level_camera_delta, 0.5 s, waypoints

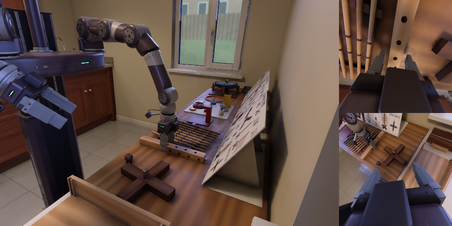R -268 185 447, 73 66 17, 24 -1 -97, 94. L 0 434 718, 1 100 0, -45 0 -89, 58. Base. Camera 469, 1 37 93, 100 -2 0

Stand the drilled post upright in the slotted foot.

R500500500 L500510500 B500500500
